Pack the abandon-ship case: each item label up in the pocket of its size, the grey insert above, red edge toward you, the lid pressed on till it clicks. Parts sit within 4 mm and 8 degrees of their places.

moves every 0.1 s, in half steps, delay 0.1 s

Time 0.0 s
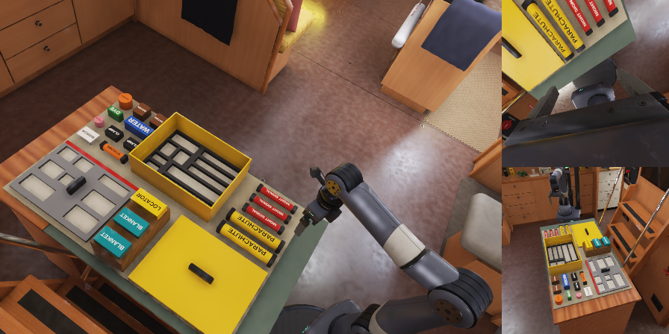C554 R590729363500600500577500564110e644669298

hold
R500496500
R500486500e500486500
R501472501e500470500
R503460500e500460500
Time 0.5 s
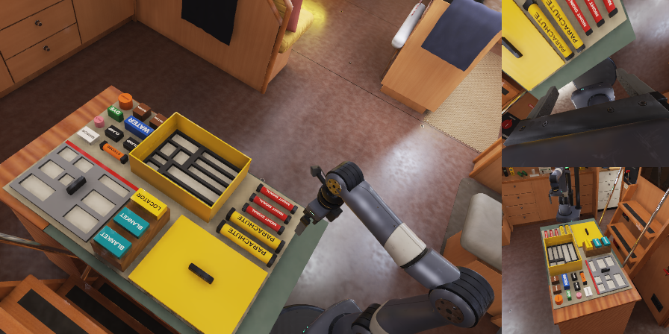C554 R590726363500600500577500564110e644668298

R501452499e500460500
R500448500e500460500
R501456501e500460500
R501460501e500460500
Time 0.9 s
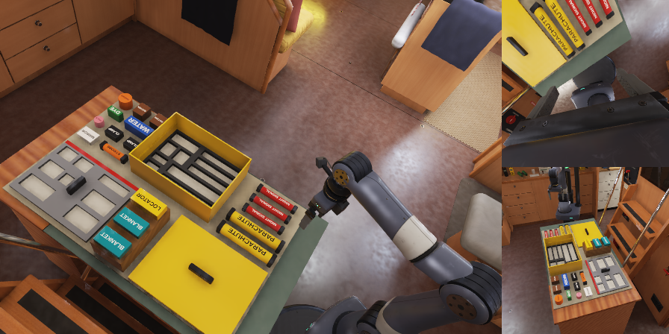C554 R590716363500600500577500564110e644659298

R500460500e500460500
R500460500e500460500
R501462501e500460500
R503460500e500460500
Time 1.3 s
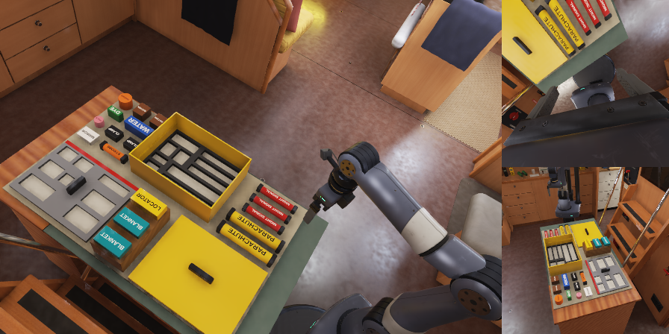C554 R590707363500600500577500564110e644650298

R501460499e500460500
R500460500e500460500
R501462501e500460500
R501466501e500460500
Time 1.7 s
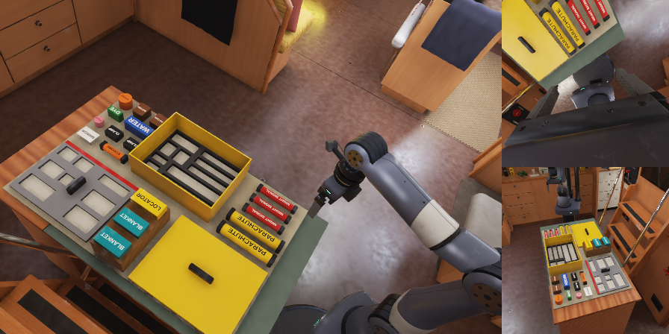C554 R590698363500600500577500564110e644641298

R500478500e500464500
hold
hold
R503498500
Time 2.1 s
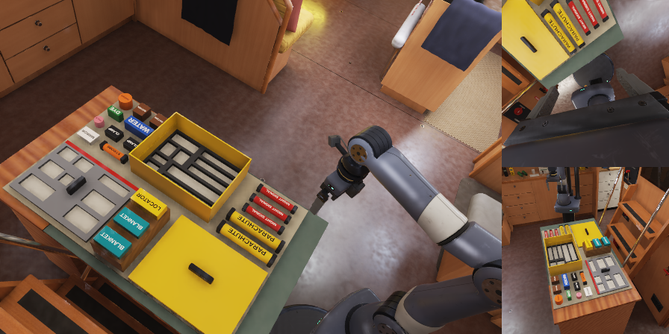C554 R590695363500600500577500564110e644634298

hold
hold
hold
B500496504
B499489509
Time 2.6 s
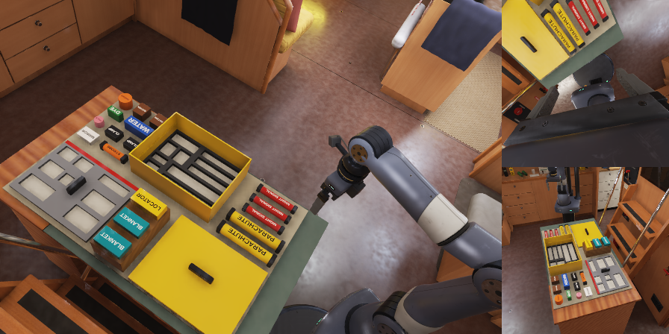C554 R591694363500600500577500564110e644635298

B498482515
B497475521
B497468528
B496462533
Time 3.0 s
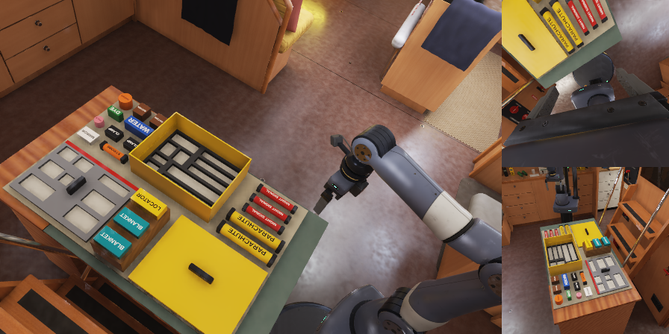C554 R592694364500600500575500567110e649635302

B496456538
B496450543
B496445547
B495442550
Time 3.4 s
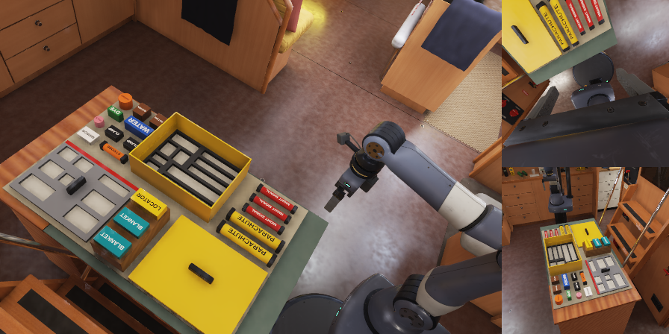C554 R600694368501600500566500575110e663635312

B495437554
B495433557
B495431559
R500500503 B495430561
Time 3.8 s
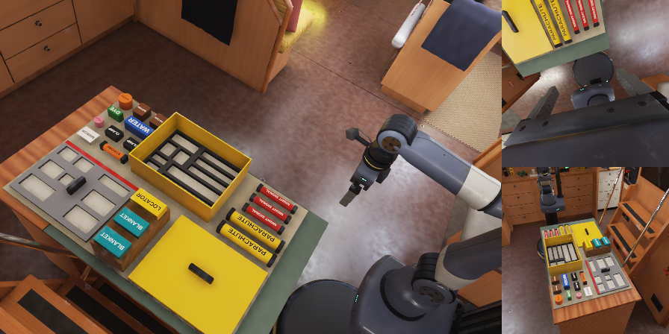C554 R609694375501600500553500585110e680635330

B496430561
B496428562
B495429561
B495432558
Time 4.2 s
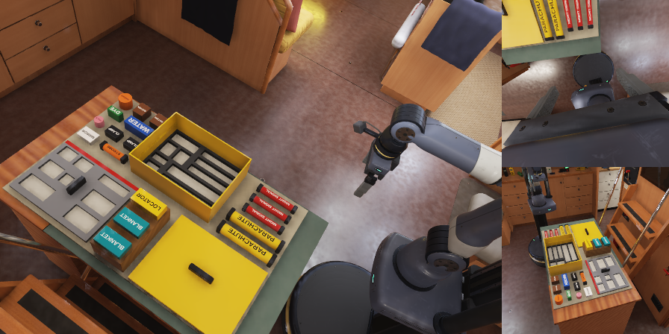C554 R618694384501600500536500593110e696635354

B495434557
B495435556
B495439552
B496443549
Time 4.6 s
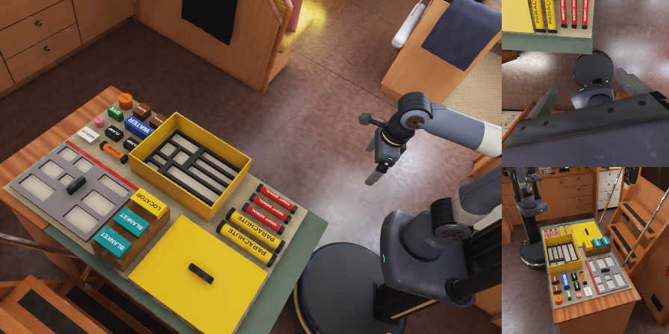C554 R624694394501600500521500598110e707635379

B496448545
B496454540
B496458536
B497465531
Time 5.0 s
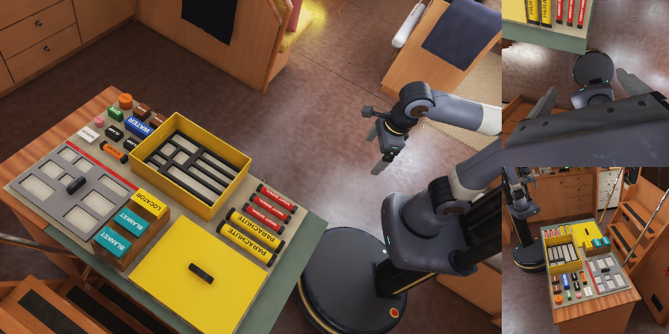C554 R628694403501600500506500600110e712635399

B497472525
B498478519
B498485513
B499492507
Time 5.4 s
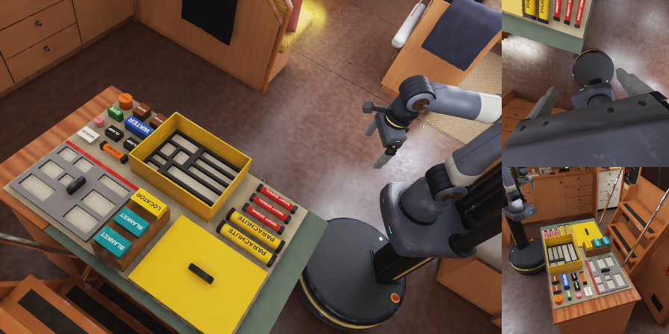C554 R630694409501600500497500600110e714635411

hold
hold
hold
hold
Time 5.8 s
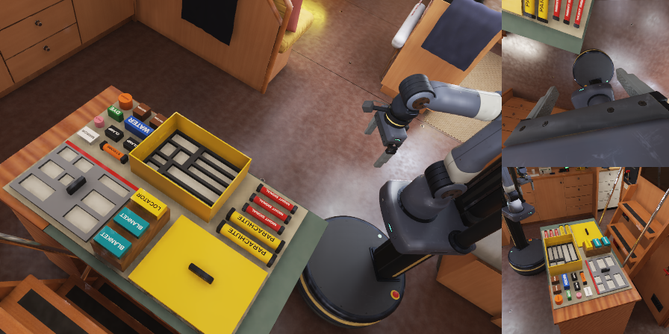C554 R630694410501600500495500600110e714635413

hold
B501499501
B503496503
B505491507
B508486511
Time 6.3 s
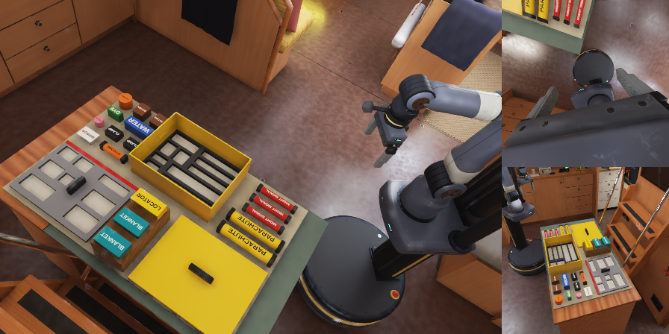C554 R630694410500600500495500600110e713635414

B512481514
B515477518
B518472522
B520468524
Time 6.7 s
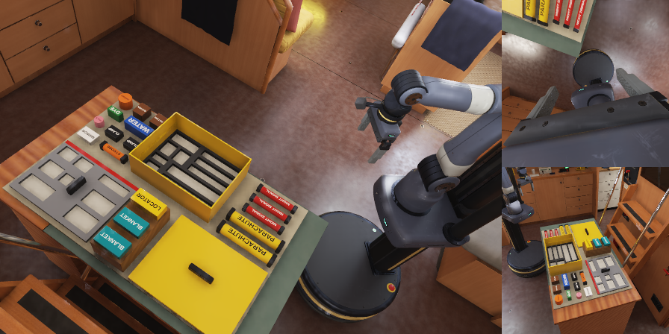C554 R624694414500600500491500600110e708635421

B523464527
B526460531
B527458533
B530455536
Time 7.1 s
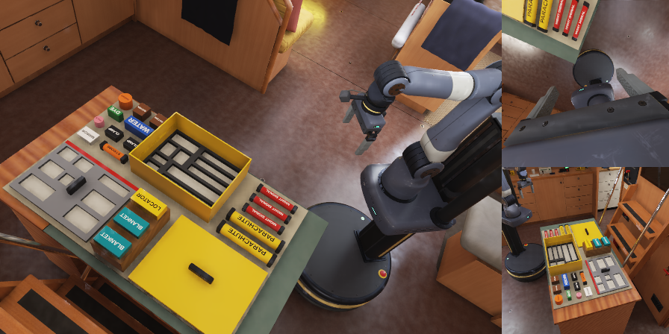C554 R614694420500600500482500598110e697635434

B532452538
B534449540
B536446542
B537443544
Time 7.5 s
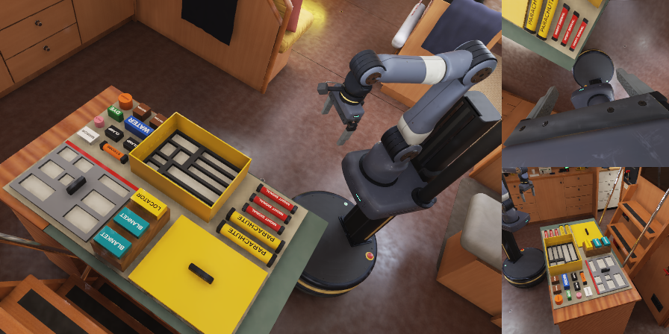C554 R598694427500600500471500596110e679635450

B538443545
B539442546
B540440547
B541439547
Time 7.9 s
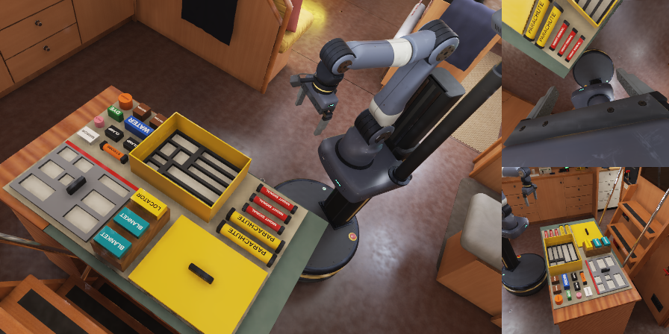C554 R579694432500600500458500591110e656635467

B540440547
B540440547
B540440548
B540441547
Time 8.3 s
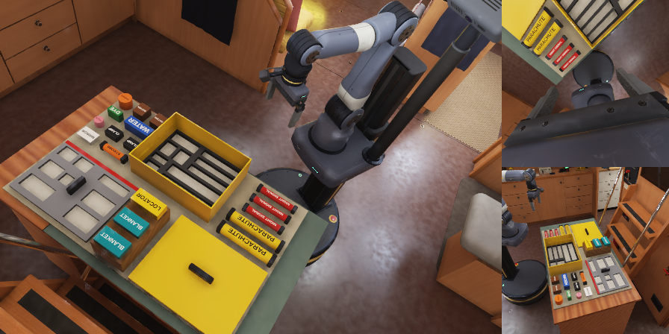C554 R558694436500600500445500584110e629635481

B538443545
B538444544
B536447541
B535447541
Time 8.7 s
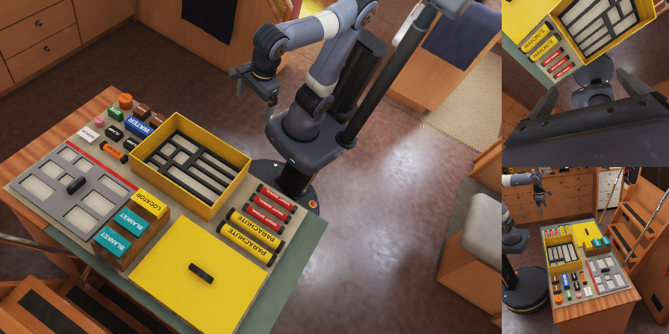C554 R539694436500600500435500576110e601635490

B533450539
B530454537
B528456534
B525461530
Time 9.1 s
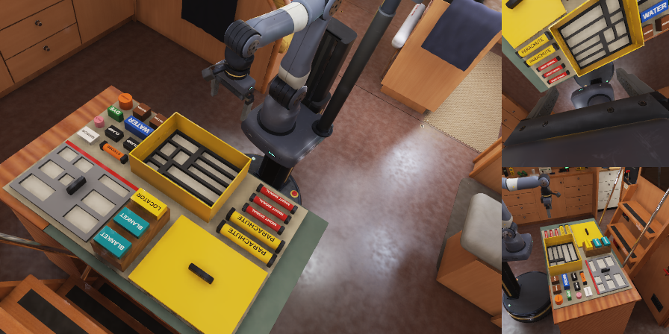C554 R522694434500600500426500568110e577635495

B523465528
B521468525
B518472521
B515476519
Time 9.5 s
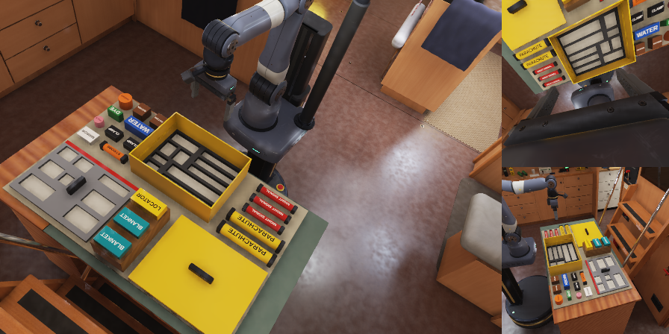C554 R507694430500600500420500560110e559635497

B512481515
B509485511
B506490507
B503495504
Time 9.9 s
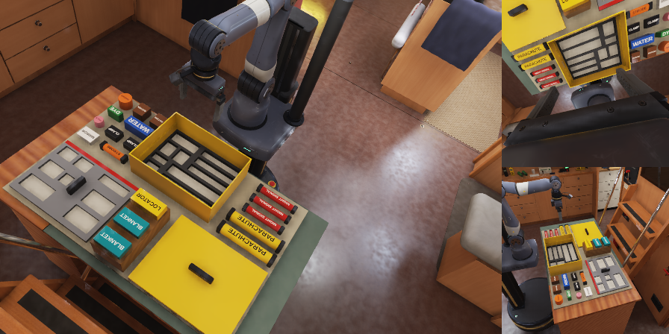C554 R501694428500600501417500556110e549635497

hold
hold
hold
hold
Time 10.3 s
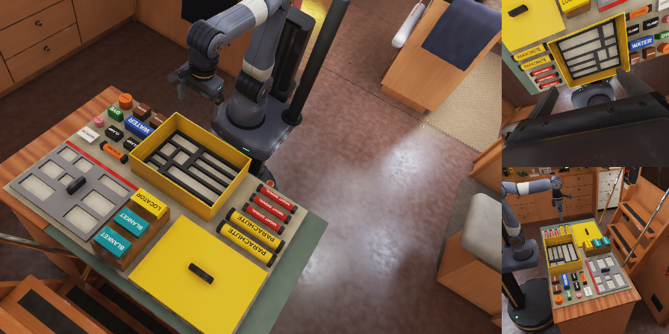C554 R500694428500600500417500555110e547635497

B501501501
B507504506
B515507512
B517508512
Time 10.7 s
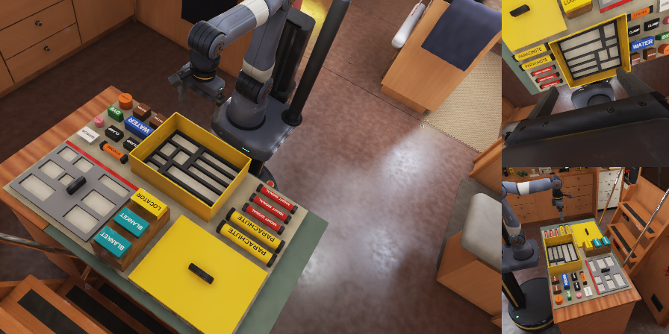C554 R501694427500600500416500555110e547635496

B509505506
hold
hold
hold
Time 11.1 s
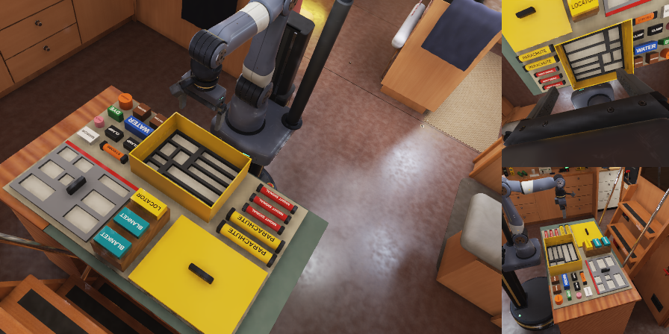C554 R502695420500600501415500553110e547635491

hold
R486510512500508500500
R473524527500518500460
R462540539500526500460
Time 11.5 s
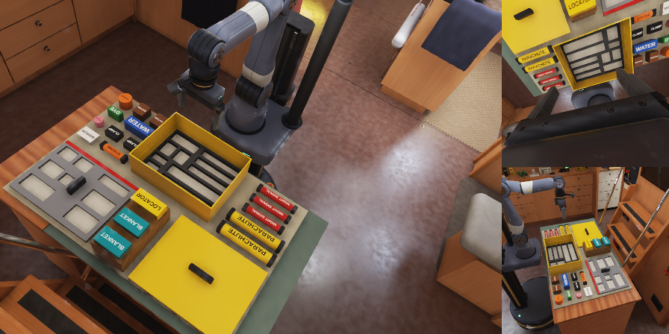C554 R500696422500600500418500557110e547635491

R457552545500530500460
R455560546500534500460
R454564548501534501463
R454562548501534501500
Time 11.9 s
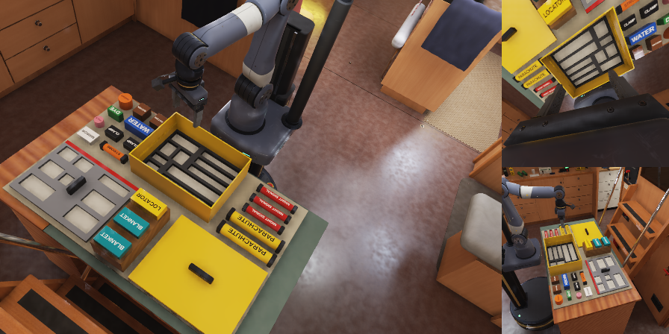C554 R492706430501600500431500572083e548635492

R455562546499534501500
R455562546499534501500
R455562546501534501500
R457562545501534501500
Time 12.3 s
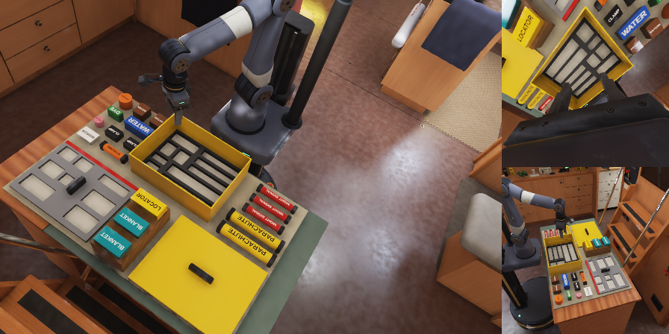C554 R481722442501600500455500589055e545635489

R457564545501534501500
R457564545500534500500
R457564545500534500500
R455564546501534501500
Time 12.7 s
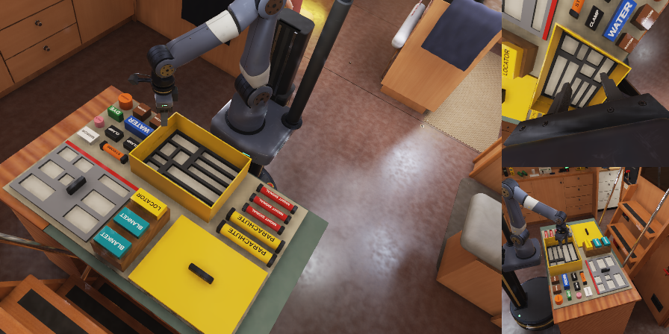C554 R472737451501600500480500598055e537635485

R457564545500534503500
R457566545500534503500
R458564543501534501500
R458566543500534500500
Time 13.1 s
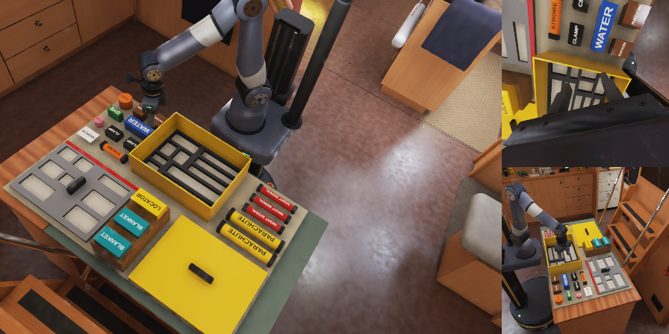C554 R462751461500600500506500600055e525638483

R457566545500534500500
R458564543501534501500
R460564542500532503500
R461566540500532503500
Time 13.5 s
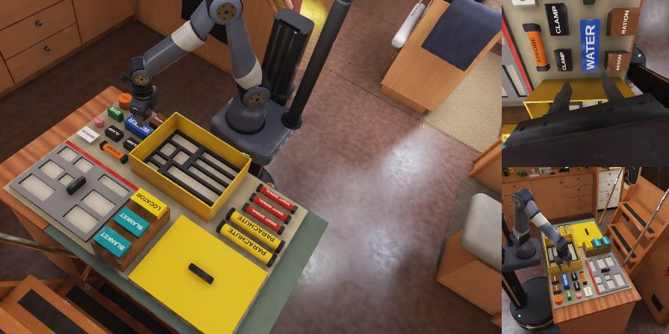C554 R454764470501600501529499596055e509643482

R465562538500532500500
R474548528500524500500
R485532516501516501500
R495516506
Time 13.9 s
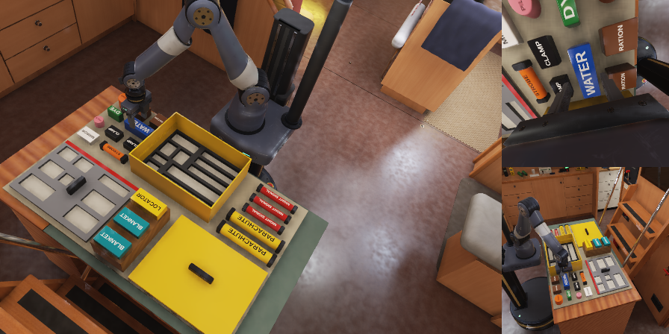C554 R446778478501600500551499586055e496651484

hold
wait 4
R501498501
hold
hold
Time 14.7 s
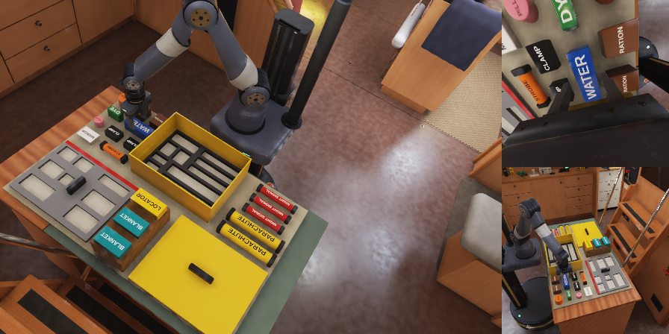C554 R445780478500600501553499585055e494652484

hold
R503510500
R506524500499500499500
R504530501
R501530501
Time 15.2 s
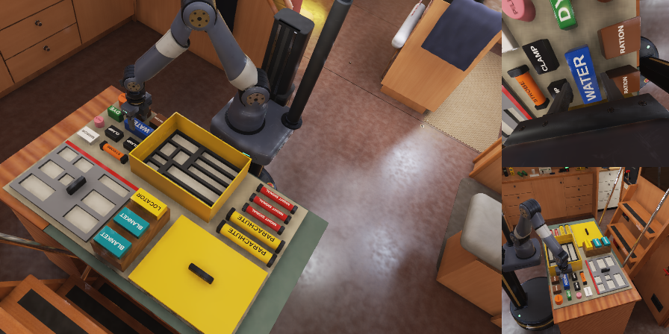C554 R446782478501600500553499585055e492653484

R501524501
R500516500500500500479
R501508499
R501502499
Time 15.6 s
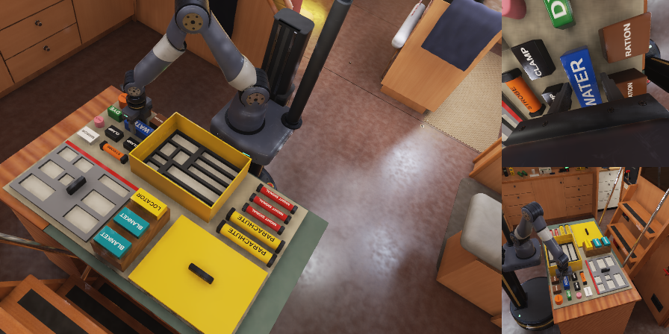C554 R446788479501600500553499585055e489656484

R501500501
hold
hold
R501500501500500500492
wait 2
R501480501
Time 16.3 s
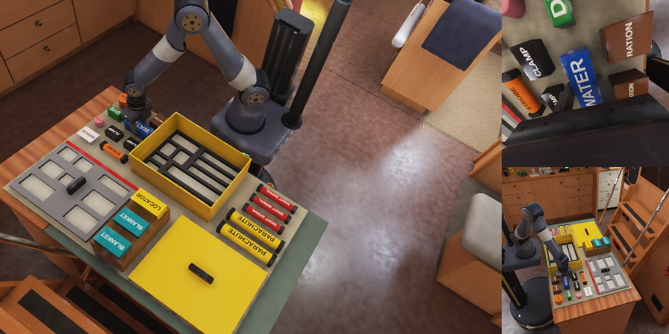C554 R446788479501600500553499585042e488657484

R501456501
R500426500501500499500
R504406498
R515398495503500500500
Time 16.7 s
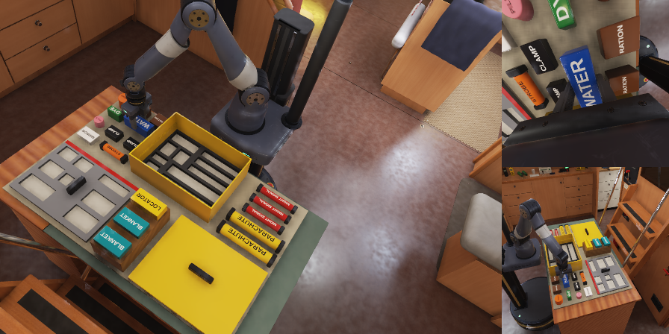C554 R446782479501600500553499585042e494652484

R531404493504500498500
R552418488
R571436481503500497500
R587462476503500497500
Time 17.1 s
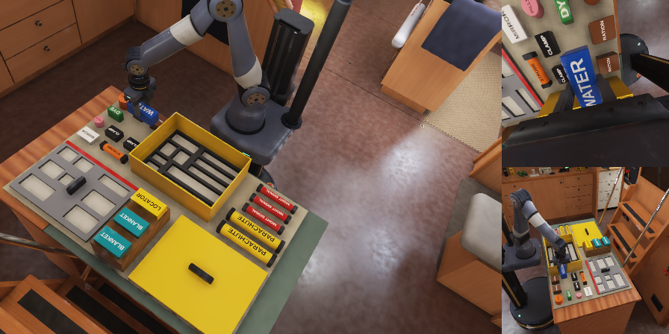C554 R453758477502600503553497585042e512642485

R596484474503500497500
R601494473503500497500
R598500473503500497500
R585510478
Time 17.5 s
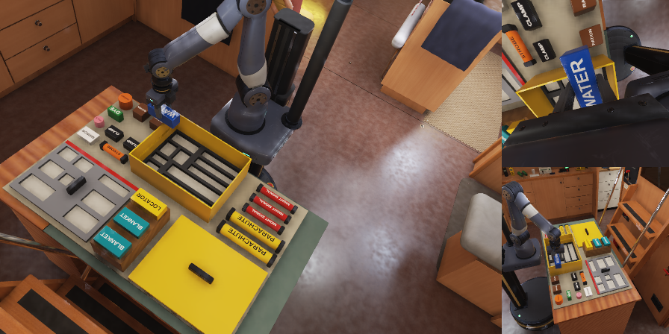C554 R473753471504600505552494585042e530636486

R569526484501500499500
R546554494503500497500
R527580500
R513590504
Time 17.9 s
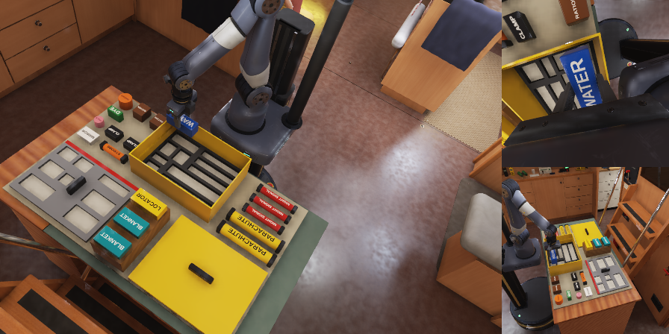C554 R489760468505600507552491585042e534636485

R507584507
R505560507
R502536504
R501516501
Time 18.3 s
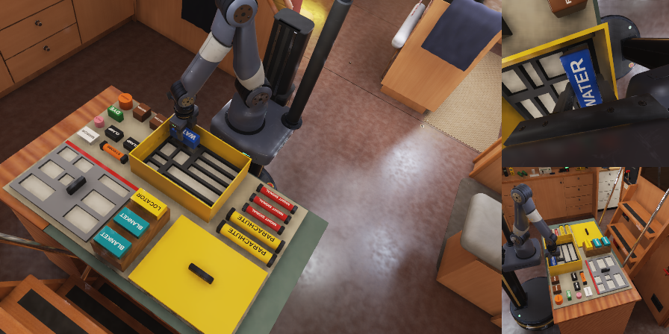C554 R491777469506600507552491585042e517641477

hold
hold
hold
R501502501
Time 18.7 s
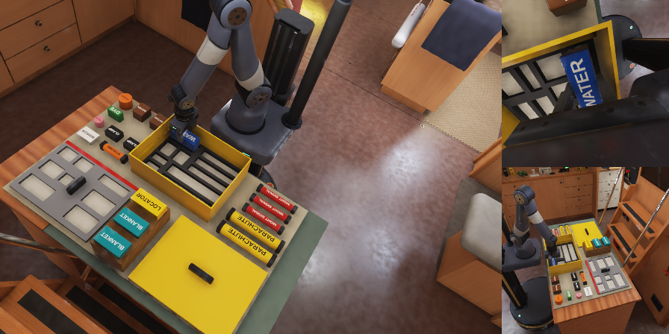C554 R491780469506600507552491585042e514642476

R501506501
R501508501
R501508501
R501508501
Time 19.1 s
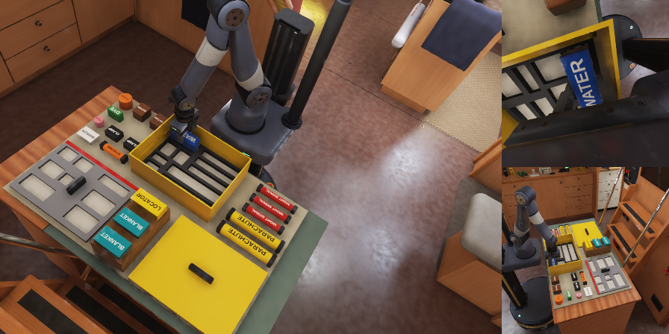C554 R491781469506600507552491585042e513643476

R500508500
R500506500
R499506501
R501506501
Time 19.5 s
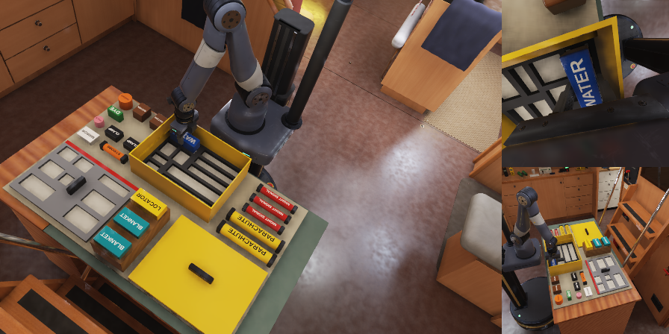C554 R491783469506600507552491585042e511644475

R500508500
R500508500
R500506500
R500504500
